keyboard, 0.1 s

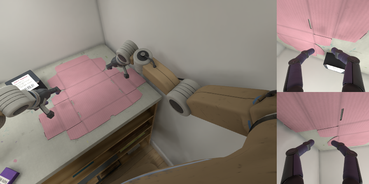R -117 500 565, -33 78 54, -91 -10 -41, 47, tips 0 -32 146, 0 31 147. L -382 491 350, -17 78 60, -71 33 -62, 47, tips 0 32 146, 0 -31 146. Base. Head -27 52. Camera 555, 0 79 61, 100 0 0

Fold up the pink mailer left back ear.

R> a1 f13 w7 L> a7 f13 w2
